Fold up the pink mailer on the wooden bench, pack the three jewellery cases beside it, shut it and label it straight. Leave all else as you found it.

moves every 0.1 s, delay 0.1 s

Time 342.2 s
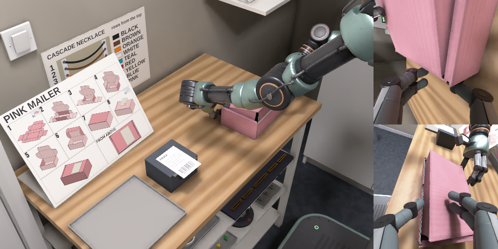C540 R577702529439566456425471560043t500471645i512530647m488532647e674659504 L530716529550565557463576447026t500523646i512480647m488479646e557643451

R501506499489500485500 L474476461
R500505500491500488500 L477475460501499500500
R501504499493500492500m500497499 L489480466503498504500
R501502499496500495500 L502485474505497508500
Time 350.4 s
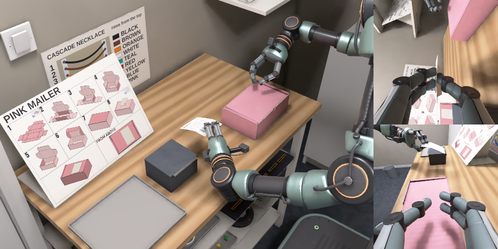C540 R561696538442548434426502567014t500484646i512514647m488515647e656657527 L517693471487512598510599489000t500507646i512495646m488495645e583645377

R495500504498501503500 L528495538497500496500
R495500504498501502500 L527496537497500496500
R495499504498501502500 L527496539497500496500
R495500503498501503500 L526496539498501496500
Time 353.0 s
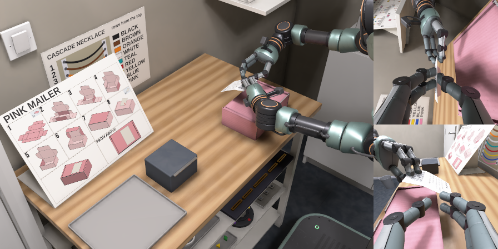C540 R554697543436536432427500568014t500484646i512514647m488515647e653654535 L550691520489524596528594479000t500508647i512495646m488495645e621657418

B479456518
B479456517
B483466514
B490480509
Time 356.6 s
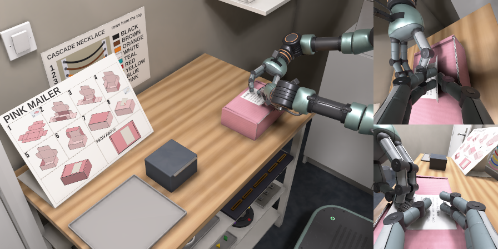C540 R560705536435535432425484564014t500484646i512514647m488515647e661653538 L570705523501562578555565448000t500508647i512495646m488496645e634659433

R500505500
R502507500m500501500
R502508500
R503509500m500502501
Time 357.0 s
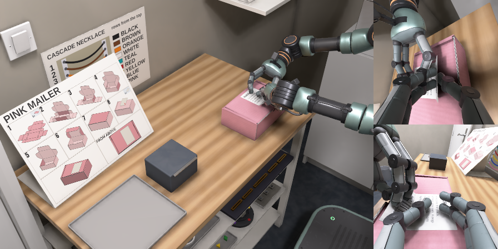C540 R559706535435534432425483564013t500484646i512514647m488513646e659652539 L570705523501562578555565448000t500508647i512495646m488496645e634658433

R503509500m500503502
hold
Rm500504502
hold
R503510500m500505503 Lt500490496i500507497m500507496
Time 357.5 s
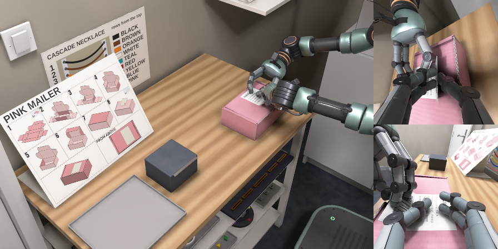C540 R559706535435534432425483564012t500484646i512514647m488512645e659652539 L570705523501562578555565448000t500508647i512495646m488496645e634659433

R503511500 Lt500497499i500502499m500503499
R504513500m500506503 Lt500501500i500499500m500499500
R504515500m500507503 Lt500502500i500498500m500498500
R504517500 L500499501t500503500i500496500m500496500
Rm500508504 L500498501t500504499i500495500m500495500
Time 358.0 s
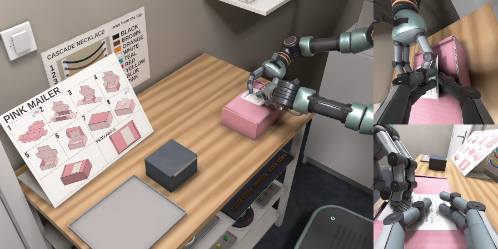C540 R559707535434533432425482564012t500484646i512514647m488512645e659652540 L570705523500562578555565448000t500510648i512495646m488495645e634658433

R503518500 L500498501500500499500t500508498i500493500m500492501
Rm500508504 L499498501497500495500m500494501
Rm500509505 L499499501493500490500t500504497i500496501m500496501
Rm500510505 L500499500490500488500i500497501m500498501
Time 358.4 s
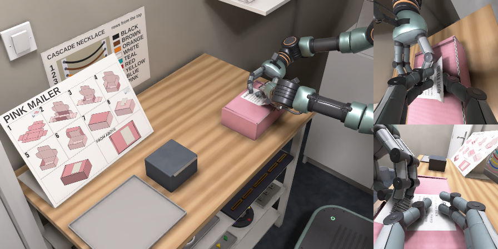C540 R559707535434532432425482564012t500484646i512514647m488511645e658651540 L570705524502563577557563447012t500518647i512488646m488488645e633659434

Rm500511505 L500499499489500487500t500500498
Rm500512506 L500498498490500488500t500499498
Rm500513506 L501498497492501490500t500499499
Rm500514506 L503497496495501493500t500499499m500499500
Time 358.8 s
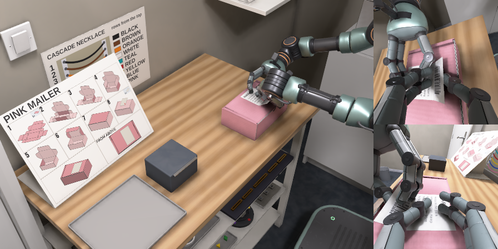C540 R559707536434532432425482564012t500484646i512514647m488511645e658651540 L570705524513572568566545440014t500518645i512486646m488486646e627659439

Rm500515506 L504495495497500496500t500499500
Rm500516506 L506493493
Rm500517506 L508491490
Rm500518506 L509489488t500502500
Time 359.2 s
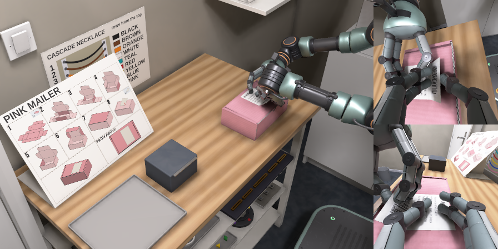C540 R559706536434532432425482564011t500484646i512514647m488510645e658652540 L570704523517575564568538438011t500514645i512486646m488486646e626659440

Rm500518506 L510488487500501498500t500503500
Rm500516505 L505491488
Rm500514504 L500497493t500500501
Rm500511503 L497500498
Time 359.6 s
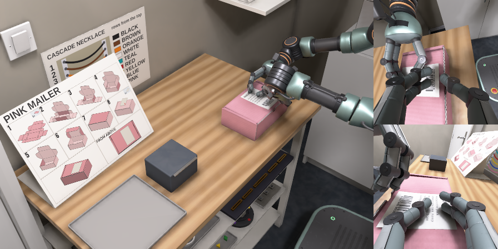C540 R560707535434532432425481564015t500484646i512514647m488518648e658651540 L575700518518575564568538437013t500516645i512486647m488485646e629659437

Rm500510503
hold
Rm500510504
hold
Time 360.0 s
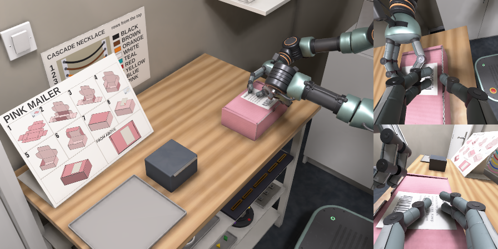C540 R560707535434532432425481564015t500484646i512514647m488517647e658651540 L575700517518575564568537437013t500516646i512486647m488485646e629659436

Rm500509504 L497501501
L496502501
Rm500508503 L495503502
L494503502
Rm500508503
hold
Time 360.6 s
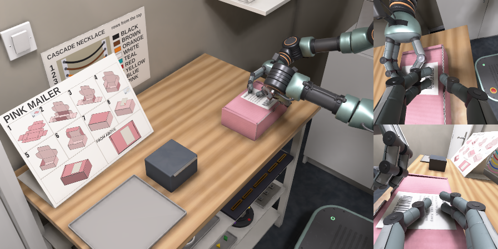C540 R560707535434532432425481564014t500484646i512514647m488516647e658651540 L574700517518575564568537437013t500516646i512486647m488485646e628659436

Rm500507503
hold
R503516500 L497498500t500506500i500494500m500494500
R503512500 L496491496t500514500i500486500m500487500
R502508500m500506503 L494482490
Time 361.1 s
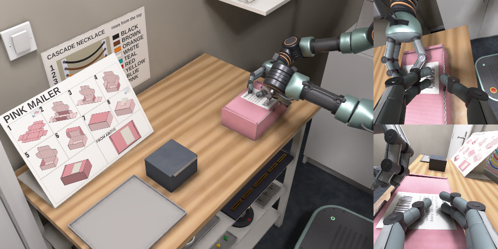C540 R560707535434533432425481564015t500484646i512514647m488517647e658652540 L574699517518575564568537437018t500518646i512483647m488483646e628659436

R502502500m500505503 L492473482i500491500m500491500
R503497499m500504502 L491468475
R506493495501501499500m500503501 L492466471
R510491490503501502500m500500499 L493469470
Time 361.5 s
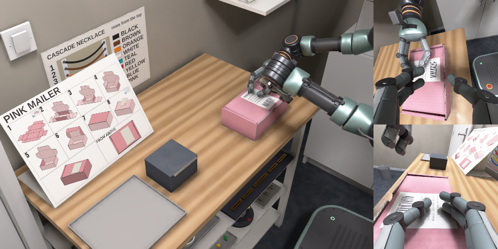C540 R560706535435535433425483564016t500484646i512514647m488520650e661653538 L570687508518575564568537437040t500529646i512472647m488472646e624660428

R516495485503501504500m500495498 L496478476
R518499485503500504500m500495498 L498487484
R515504488502500503500m500496498 L500494493
R510507492501500502500
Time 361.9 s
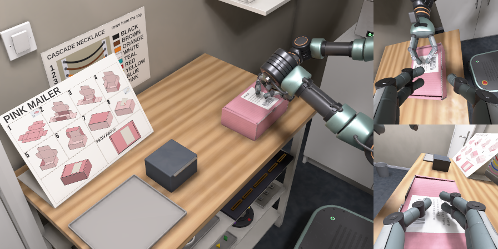C540 R567705529432535435427476564014t500484646i512514647m488516647e670657528 L568679499518575564568537437040t500529646i512472647m488472646e615657412

R506508496
R503507499
R502506500
R502505500
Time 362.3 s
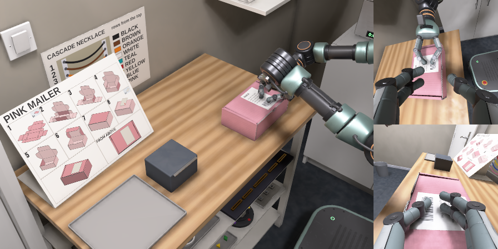C540 R568707528432534435427475564013t500484646i512514647m488514646e671657528 L568679500518575564568537437040t500529646i512472647m488472646e615657412

R502506500501500500500
R501506500502500501500
R502506500505500504500m500499501
R502507499507500506500
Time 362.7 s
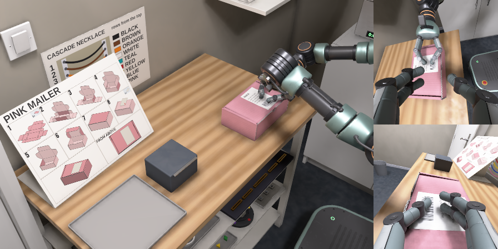C540 R568707528431533436428472563014t500484646i512514647m488515646e671657528 L568679499518575564568537437040t500529646i512472647m488472646e615657412

R502506499508500507500 L500500500
R502506499507500506500
hold
R501506501502500501500
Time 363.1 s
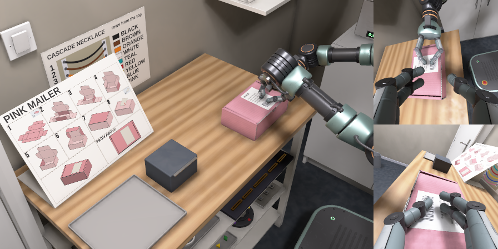C540 R568707527428533439431459560012t500486645i512514647m488514647e673657526 L568679499518575564568537437040t500529646i512472647m488472646e615657412

hold
Rt500498501
hold
Rt500497501
L501499501
L502499500
Rt500496501
Rm500500499
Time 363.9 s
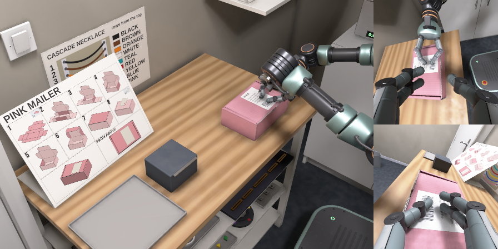C540 R568708527428533439431459560012t500486645i512514647m488514647e673658526 L568679499518575564568537437040t500529646i512472647m488472646e615657412

hold
hold
R504497502501500501500t500490501i500505500m500506500
R507486504500500499500t500479501i500514500m500514501
R512472508499502496500t500473499i500518499m500518500
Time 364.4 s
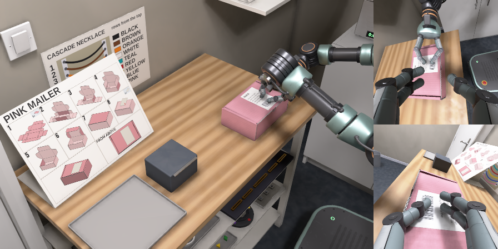C540 R569706528428534439431460560019t500480646i512516647m488517646e674658525 L568679499518575564568537437040t500529646i512472647m488472646e615657412

R518464513499504492500t500487499i500514500m500514500
R524462516499505489500t500497500i500508500 L503498499
R526466518500506489500t500504500
R529470521500506489500
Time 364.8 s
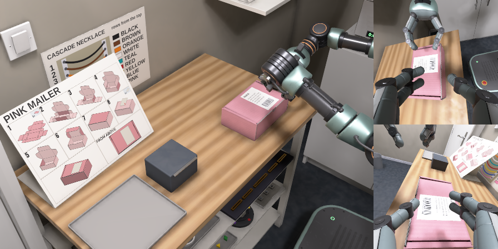C540 R577692534429543443430470565052t500463646i512532647m488532647e682659522 L568679499518575564568537437040t500529646i512472647m488472646e615657412

R531475522499505489500
R532480524500505490500
R534483525500505490500
R536487526500504491500
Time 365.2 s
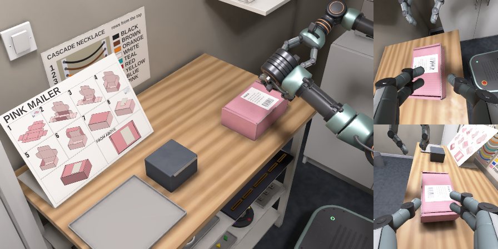C540 R591682544433554450432481571050t500465645i512532647m488533647e694659528 L568679499519575564568537437040t500529646i512472647m488472646e615657412

R535490525500504492500
R527494519500503494500
R518497512499502496500
R508498506
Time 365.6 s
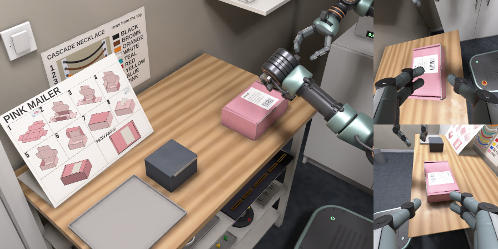C540 R604679554437562453434489574050t500465645i512532647m488533647e709656543 L568679499518575564568537437040t500529646i512472647m488472646e615657412

hold
hold
hold
hold
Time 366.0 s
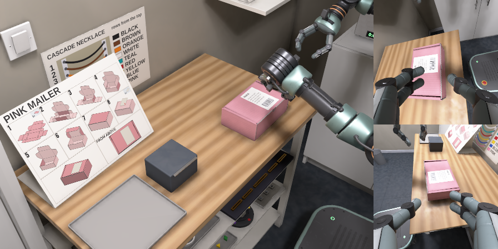C540 R605679555437562453434490575050t500465645i512532647m488533647e711654546 L568679499518575564568537437040t500529646i512472647m488472646e615657412

hold
hold
hold
hold
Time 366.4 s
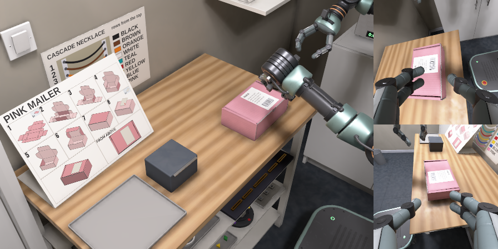C540 R605679555437562453434490575050t500465645i512532647m488533647e711654546 L568679499518575564568537437040t500529646i512472647m488472646e615657412

hold
hold
hold
hold
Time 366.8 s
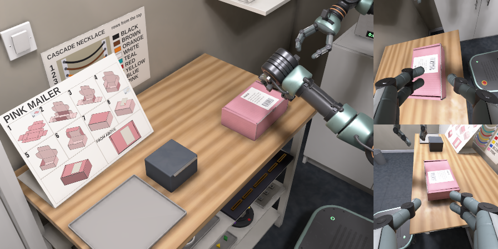C540 R605679555437562453434490575050t500465645i512532647m488533647e711654546 L568679499518575564568537437040t500529646i512472647m488472646e615657412

done
